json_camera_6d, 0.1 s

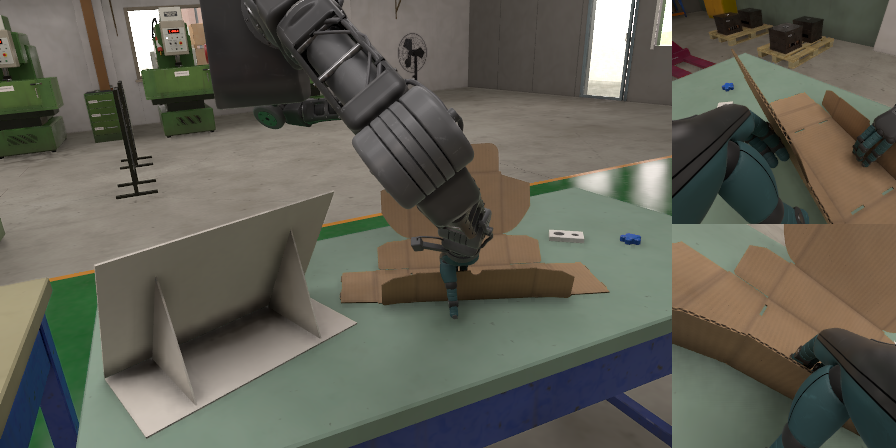R 233 150 999, 8 95 31, 14 -32 94, 96, tips 15 -12 123, 21 106 124, 4 107 125, -13 107 121. L 194 -109 1200, -10 99 -14, -98 -8 18, 54, tips 15 -12 125, 21 -80 125, 4 -82 125, -12 -82 122. Base. Camera 521, -7 -94 -35
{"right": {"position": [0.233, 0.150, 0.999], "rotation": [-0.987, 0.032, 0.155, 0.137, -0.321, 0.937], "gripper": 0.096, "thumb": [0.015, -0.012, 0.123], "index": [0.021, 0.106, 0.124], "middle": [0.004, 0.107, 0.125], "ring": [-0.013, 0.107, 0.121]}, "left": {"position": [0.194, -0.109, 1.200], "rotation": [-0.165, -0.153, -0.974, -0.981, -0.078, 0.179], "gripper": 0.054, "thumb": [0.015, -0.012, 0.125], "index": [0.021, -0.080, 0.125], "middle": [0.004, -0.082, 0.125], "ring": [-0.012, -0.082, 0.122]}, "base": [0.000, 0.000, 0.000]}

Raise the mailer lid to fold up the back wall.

{"right": {"position": [0.232, 0.164, 0.996], "rotation": [-0.987, 0.020, 0.161, 0.150, -0.259, 0.954], "gripper": 0.089, "thumb": [0.015, -0.012, 0.123], "index": [0.021, 0.106, 0.124], "middle": [0.001, 0.099, 0.128], "ring": [-0.013, 0.107, 0.122]}, "left": {"position": [0.194, -0.057, 1.221], "rotation": [-0.179, -0.027, -0.983, -0.979, -0.090, 0.181], "gripper": 0.055, "thumb": [0.015, -0.012, 0.125], "index": [0.021, -0.082, 0.126], "middle": [0.004, -0.081, 0.125], "ring": [-0.012, -0.082, 0.122]}, "base": [0.000, 0.000, -0.001]}
